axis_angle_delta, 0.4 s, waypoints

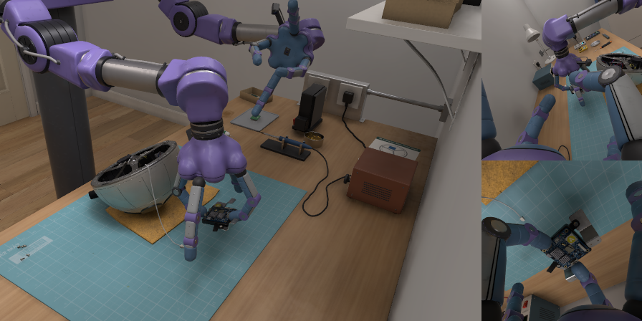R 784 -284 834, 17 0 -99, 98 13 17, 49, tips 0 -34 164, 121 0 175, 1 35 165, -121 0 175. L 734 16 1066, 3 -100 -9, -97 -5 24, 38, tips 0 29 179, 146 0 158, 0 -28 179, -146 0 158. Camera 1091 -835 1336, -38 78 -50, 88 47 8

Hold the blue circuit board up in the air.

right position: -0.3 2.5 3.8; rotation: -0.15 -0.29 0.94 16.3; gripper: 3.5; thumb: 0.0 1.2 -0.7; index: -0.4 0.0 0.2; middle: -0.1 -1.9 -1.1; ring: 0.4 0.0 0.2
left position: -0.2 -0.9 -0.4; rotation: 0.14 0.98 -0.14 3.6; gripper: 3.8; thumb: 0.0 0.0 0.0; index: 0.1 0.0 0.0; middle: 0.0 -0.1 0.1; ring: -0.1 0.0 0.0
